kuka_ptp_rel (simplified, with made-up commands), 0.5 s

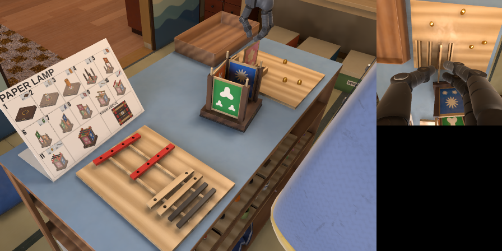R joints 99 49 -124 81 -64 9 -72, 837 -507 205, 0 0 -100, -96 -26 0, 16, tips 0 -20 177, 15 18 178, -15 18 178. Torso joints 916. Base. Camera 29 404 797, 60 -43 -68, -58 -81 0

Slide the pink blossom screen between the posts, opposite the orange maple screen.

PTP_REL {A1 -2.92, A2 -0.70, A3 0.21, A4 -1.52, A5 2.01, A6 -0.58, A7 -0.07}
GRIP(16.2)
